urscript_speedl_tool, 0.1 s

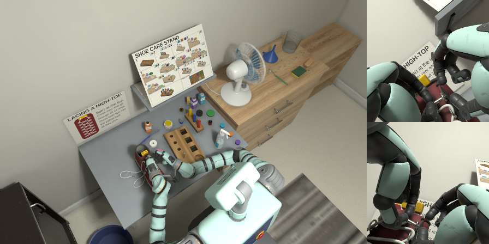R -120 1353 663, -90 39 19, -26 -84 48, 7, tips 15 26 91, 15 53 92, 6 37 62. L -140 1353 646, -22 76 61, 45 64 -63, 0, tips 15 -31 91, 16 -44 92, 5 -37 54. Base. Camera 1505, 2 83 55, 100 -3 0

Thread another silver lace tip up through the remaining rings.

speedl(in_tool([-0.009, -0.007, 0.013, 0.00, 0.00, 0.00]), a=5) # right
rq_move(233) # right
set_thumb([0.000, 0.000, 0.000]) # right
set_index([0.000, 0.000, 0.000]) # right
set_middle([0.000, 0.000, 0.000]) # right
speedl(in_tool([0.029, -0.005, 0.010, 0.00, 0.00, 0.00]), a=5) # left
rq_move(255) # left
set_thumb([0.000, 0.000, 0.000]) # left
set_index([0.000, 0.000, 0.000]) # left
set_middle([0.000, 0.000, 0.000]) # left
set_base([0.000, 0.000, 0.00])
